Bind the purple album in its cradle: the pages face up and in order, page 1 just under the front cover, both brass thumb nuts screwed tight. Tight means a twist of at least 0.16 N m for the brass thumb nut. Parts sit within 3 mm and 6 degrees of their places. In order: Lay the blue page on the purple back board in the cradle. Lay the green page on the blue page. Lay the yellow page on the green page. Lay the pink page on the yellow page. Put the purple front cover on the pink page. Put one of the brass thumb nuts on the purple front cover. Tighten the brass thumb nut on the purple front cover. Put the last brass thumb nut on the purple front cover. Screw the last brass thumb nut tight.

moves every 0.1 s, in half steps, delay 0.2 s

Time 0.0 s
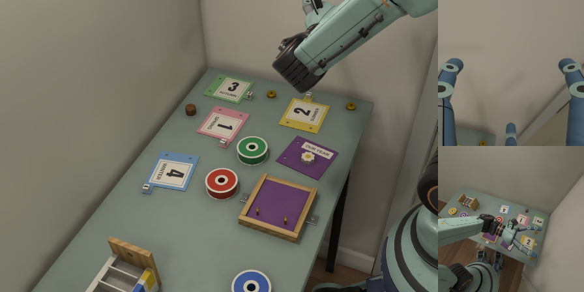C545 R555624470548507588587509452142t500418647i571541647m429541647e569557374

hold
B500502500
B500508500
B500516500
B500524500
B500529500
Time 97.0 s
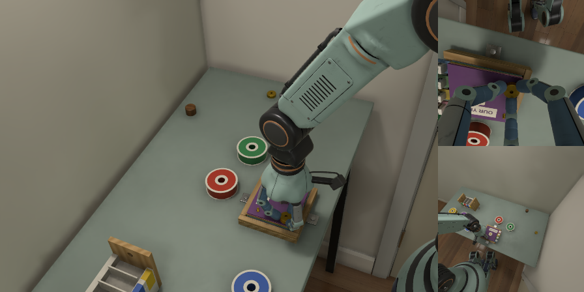C545 R518692391501600501424501435017t500484645i515508645m486509645e558560357

R498506501500610500500
R498506501500608500500
R500506500500608500500i468485478m528481478
R500506500500608500500
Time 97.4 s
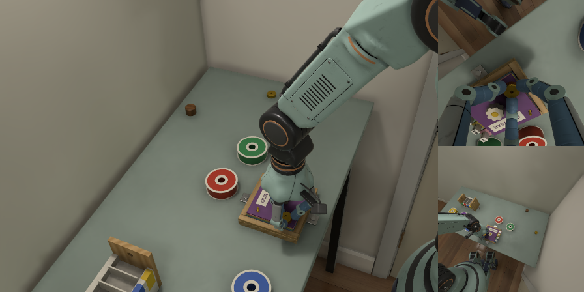C545 R518692391501600500402501520017t500484645i516507645m487510645e557560357

R500506500500610500500
R498506501500608500500i467487478m527479479
R498508501500610500500
R500508500500610500500i465489477m525478479
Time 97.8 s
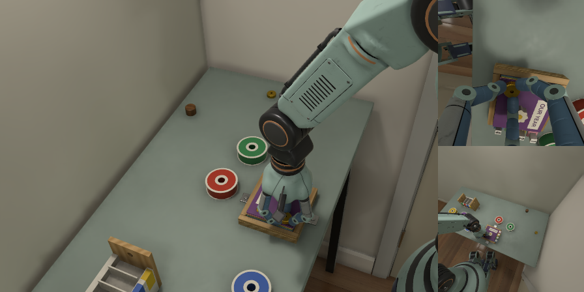C545 R518692391501600500447500584018t500484645i517506645m488511645e557560357

R501506502500610500500
R499508503500608500500i464491477m524476479
R499506503500610500500
R499506503500610500500t501524486i462498478m522473479
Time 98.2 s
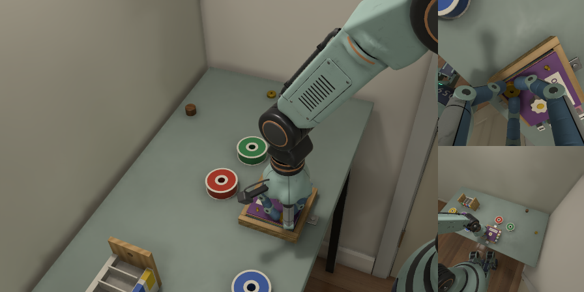C545 R518692391501600500524500597018t500484645i518501645m489512645e557560357

R500506504500610500500
R502506504500610500500t501524486i462500478m521471479
R502506504502606499500t501524486i462502479m519468479
R503506501502580499500t501525485i464505480m517465478
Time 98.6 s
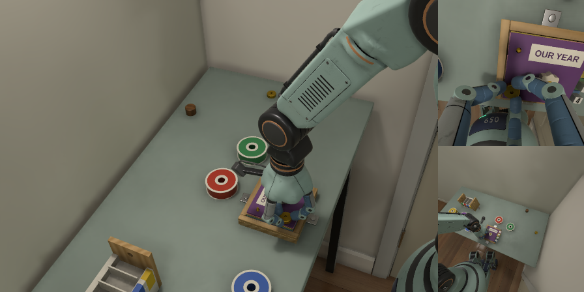C545 R518692391501600499587500549017t500484646i516499644m492515644e557560357

R499500503500484500500t502525485i461508480m512463479
Ri465497479m516475482
Ri468495480
Rt500524486i470494482m522477480
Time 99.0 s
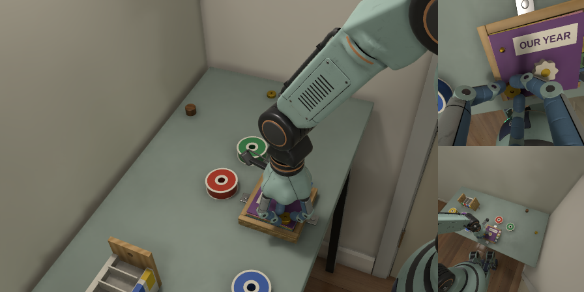C545 R518692391501600498592500539018t500483646i517497644m494516644e557560357

Rm522475478
Ri472499485
Rt500519488i484504494m520472478
R501498502500498500500t500510495i494500497m511488492
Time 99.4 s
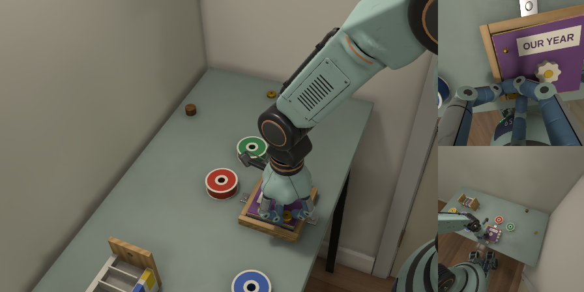C545 R518692391501600499592499539015t500487644i509489638m498520642e557560357

R499494503500492500500t500499500i500500499m499500501
R499492503500484500500t500498500i502501500m497501501
R499494503500474500500t500496500i504502500m495501501
R501496502500468500500t500493500i508508503m492501501
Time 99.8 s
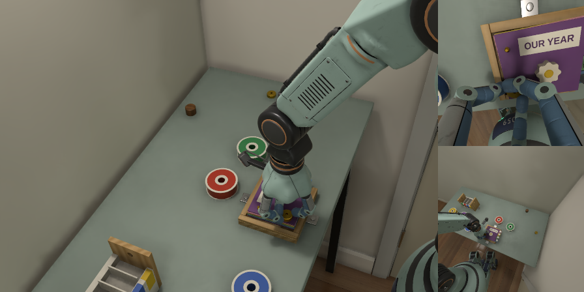C545 R518691391501600499591499543018t500486645i510489638m498521643e557560357

R500498500500466500500t500493501i508514506m488496503
R500500500498474501500i508514506m488493503
R500502500498486501500t500497501i507511505
Ri508510505m494495501
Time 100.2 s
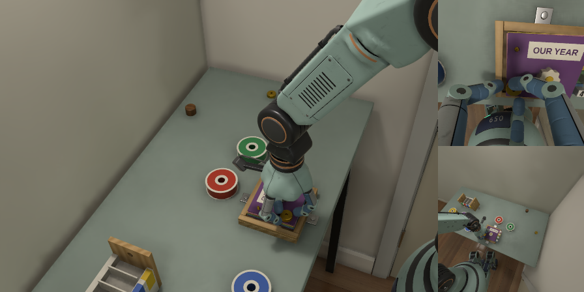C545 R518690391501600499577500563024t500478645i516500642m486517645e558559357

Rt500499501i509511506
Ri509513507
Ri509514507
Ri510515506
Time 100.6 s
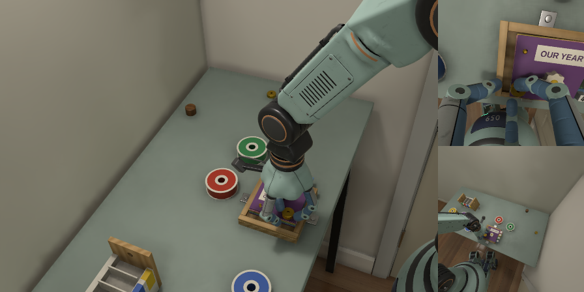C545 R518690391501600499576500565027t500476647i517505643m480512646e559559356

Ri510516506
Ri509514505
R502508499t500498500i511515505m498501501
R503504501i512515505
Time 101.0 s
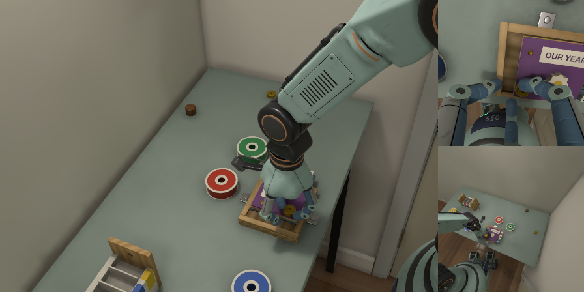C545 R517689391501600500576500565030t500476647i519511645m480512646e559559356

R505500502i512513504m498500500
R509500509
R510500515i507506502
R512504518i503503501
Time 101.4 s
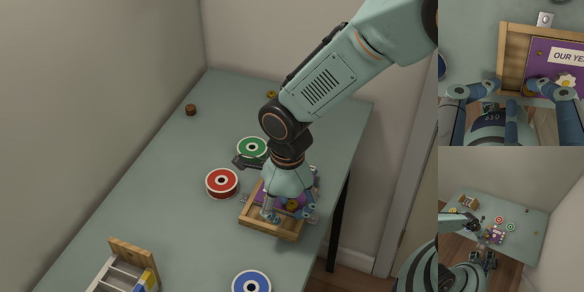C545 R518689392501600499576500565041t500474647i526523648m478513646e560559356

R512508518500502500500i500499501
R508514511i499497500
R504518503i499496500
Ri499496500
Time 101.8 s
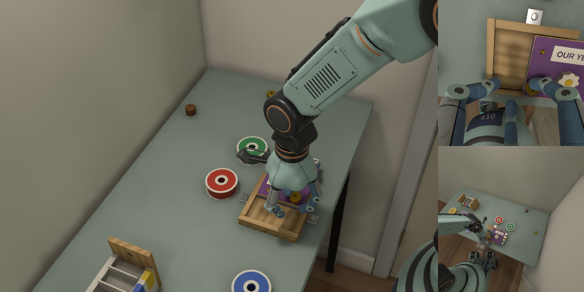C545 R520689396500600500576500565040t500474647i526522648m478513646e559559357

R503516496i499495501
Ri499494501
Ri498493502
Ri498492502
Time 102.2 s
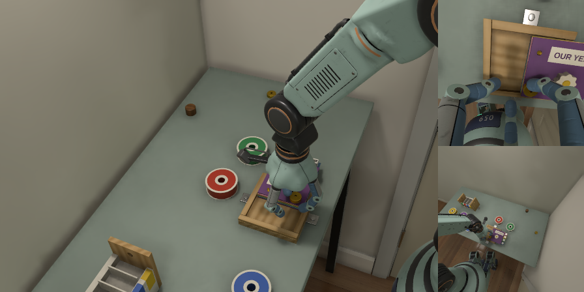C545 R520689396500600501576499565039t500474647i524521646m478513646e559559357

Ri497491502
R502514495i497490501
Ri500492501
hold
hold
